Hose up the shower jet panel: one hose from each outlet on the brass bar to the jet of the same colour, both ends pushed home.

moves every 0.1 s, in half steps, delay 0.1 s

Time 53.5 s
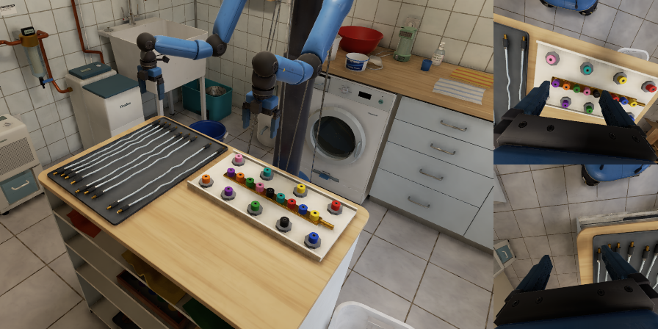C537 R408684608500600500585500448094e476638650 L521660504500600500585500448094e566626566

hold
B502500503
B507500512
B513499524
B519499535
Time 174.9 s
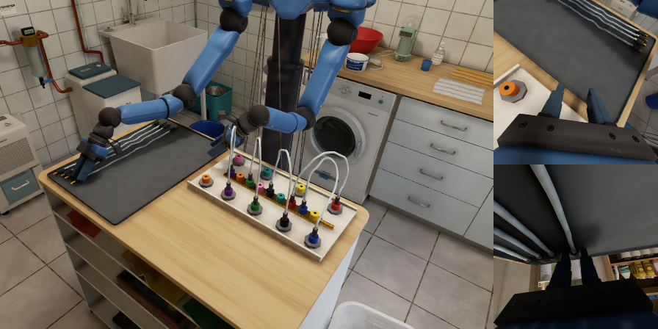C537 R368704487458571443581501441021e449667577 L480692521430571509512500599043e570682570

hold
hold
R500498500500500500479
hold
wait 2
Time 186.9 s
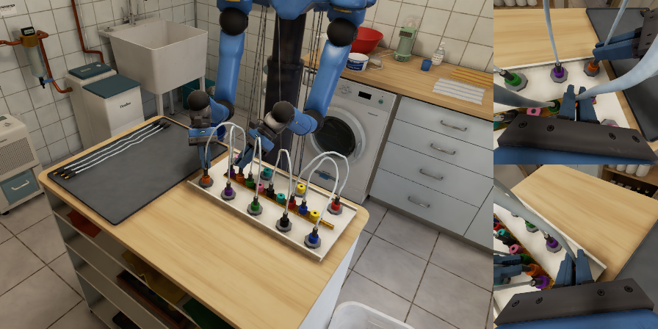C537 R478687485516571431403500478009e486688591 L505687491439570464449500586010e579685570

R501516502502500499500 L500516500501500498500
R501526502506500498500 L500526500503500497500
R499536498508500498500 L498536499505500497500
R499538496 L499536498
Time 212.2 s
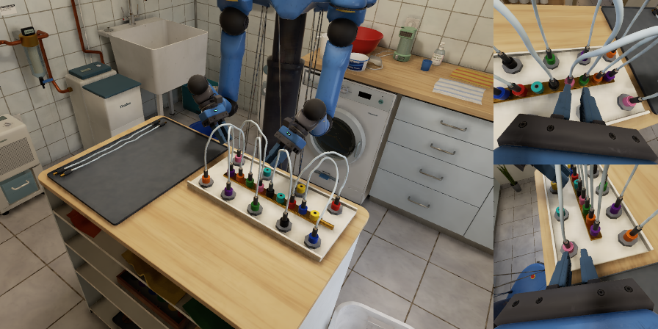C537 R492685523547572449433491426020e490693611 L531682490440570462447500585021e589688571

R385508455472490542500 L472454598496520507500
R376508460473490548500 L471458603495522505500
R374510467478488551500 L468464601495522505500
R373510471483486554500 L465472596497522505500
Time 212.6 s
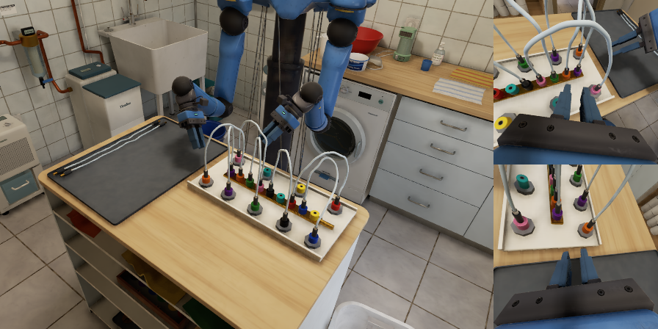C537 R470687515531572438445460427020e485692606 L525673509432567468458501591021e589690579

R370510476487482555500 L459480589497522505500
R369510480494480555500 L449488581499522504500
R372510484500476556500 L430502572501522504500
R376512483504472555500 L413514562502522501523
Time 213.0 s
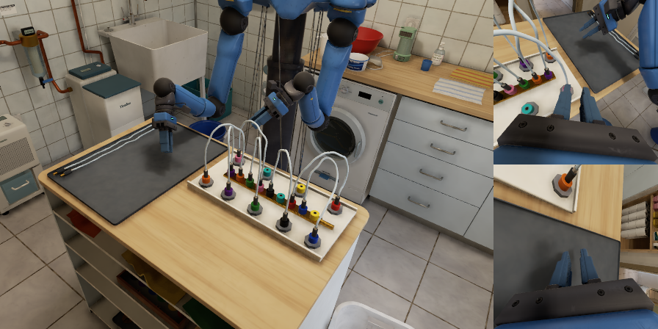C537 R438689509508575434483436426020e477690600 L514668531425563480476502597021e589692585

R376510483506470554500 L401526550504520499500
R374506483508470556500 L397534539504518499500
R372500484510468555500 L403538525504514499500
R372492484512468555500 L412538512503510497500
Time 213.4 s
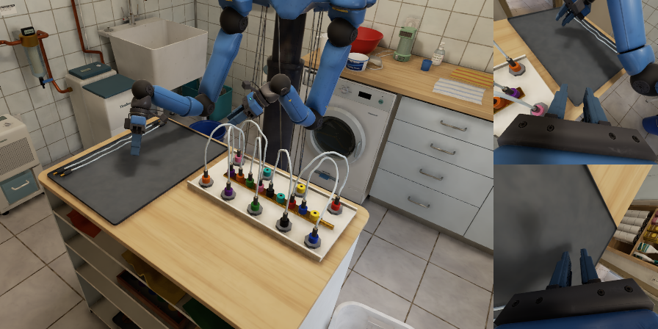C537 R410691505491578438527442423020e466684593 L492674542424564492490500599039e582691586

R372486484512470555500 L424538495501506496500
R372482485512472555500 L433538480500504494500
R373480487513472557500 L441538470500502494500
R375482487514474554500 L447542462498500494500
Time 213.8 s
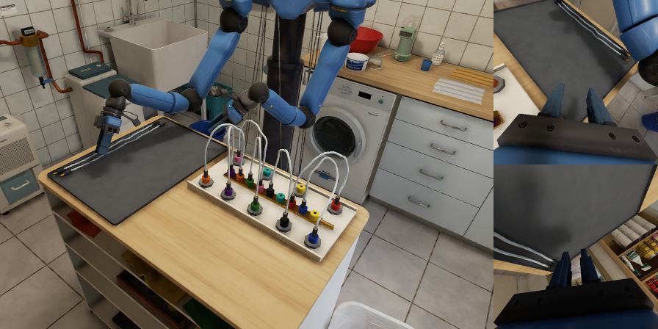C537 R381688502473576441564468430020e454675586 L476683540426568497495499600044e574688583

R389496485514478546500 L456552466498500494500
R408512487514484538500 L466556474498500494500
R443520486508490525500 L483548484
R474520488 L496532493
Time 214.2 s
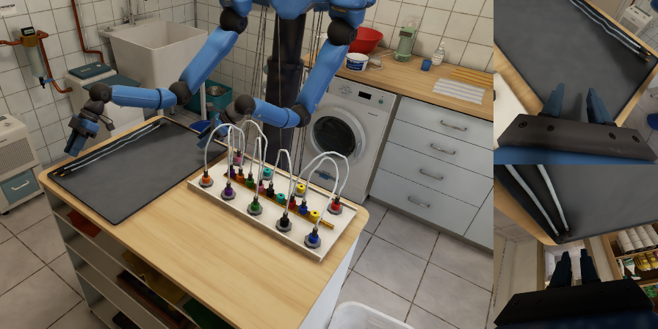C537 R358689499459571443580497439020e444666582 L467694534429571497495500600044e568685579

R492512494501500504500 L501516498
R499502498 L502504499
hold
hold
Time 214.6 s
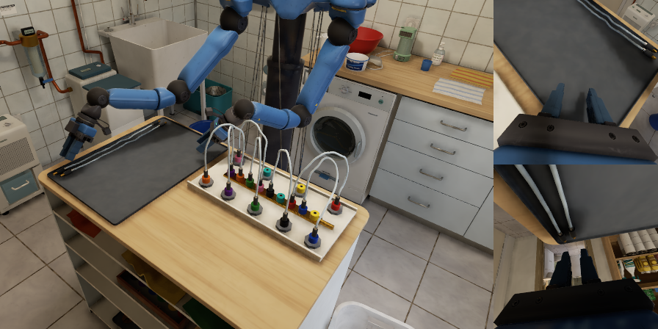C537 R357691498458571443580500440020e442664580 L467697533429571496495500600044e568685579

hold
hold
R498526494
R495552489
R495556489
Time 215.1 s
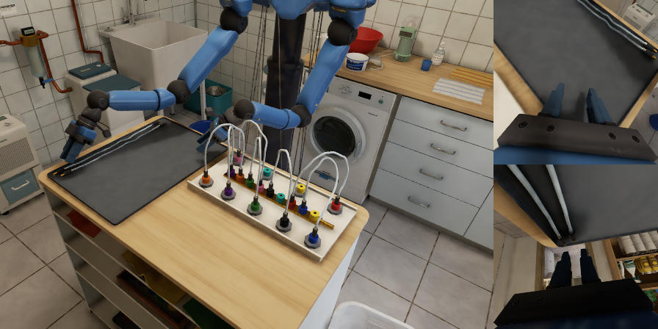C537 R356693497458571443580500440020e442664580 L467698533429571496495500600044e568685579

R496546493
R499532498
R500516500
R500506500
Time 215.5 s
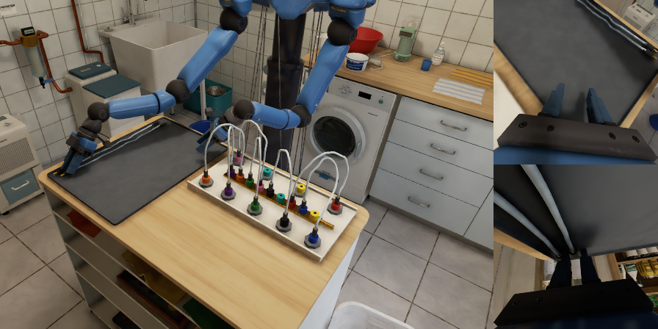C537 R355704495458571443580500440020e442663579 L467698533429571496495500600044e568685579

hold
hold
R500500500500500500479
hold
hold
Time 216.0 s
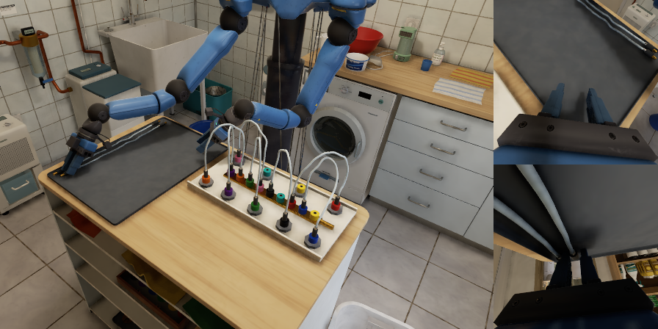C537 R355705495458571443580500440020e442663579 L467698533429571496495500600044e568685579

hold
hold
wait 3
R502482501499500498500
R505460503497502497500
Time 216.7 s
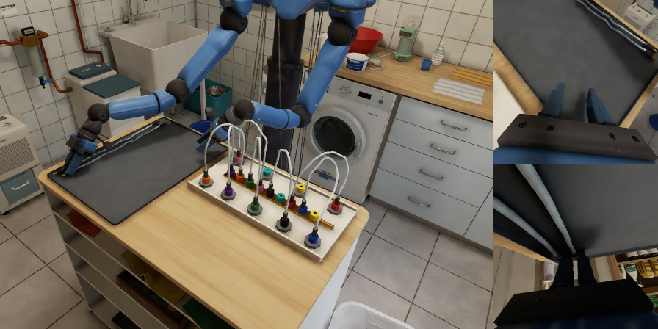C537 R355705495458571443580500440013e442663579 L467698533429571496495500600044e568685579

R513430503489508490500 L500498500
R525406500481514484500
R538394496473522474500
R550392493464526466500 L500500500
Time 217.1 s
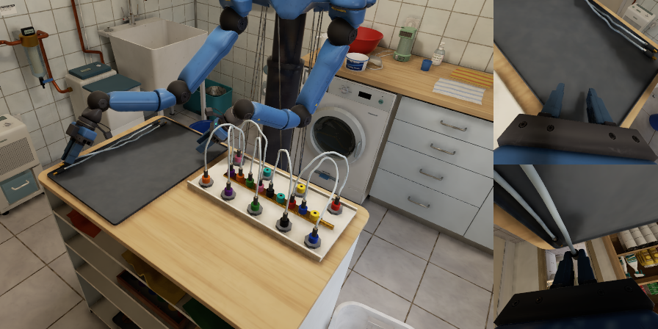C537 R357693496459570441577492437013e443665580 L467697533429571496495500600044e568685579

R560396493460530459500
R566398491456530451500
R574404491455530446500
R581410495456528441500 L500498500
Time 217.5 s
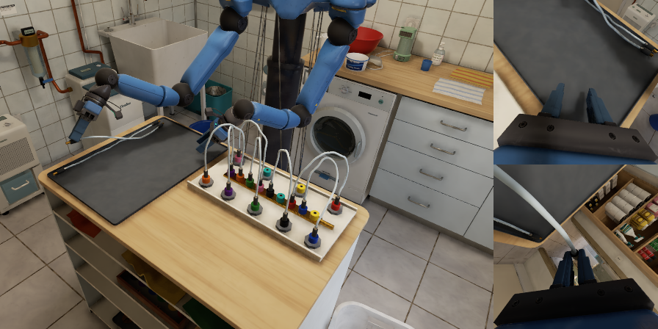C537 R371667494465561429551449430013e446668582 L466698533429571496495500600044e568685579

R586412498457526437500
R591416499458524434500
R596420504461522429500 L499500498
R597424508463518427500
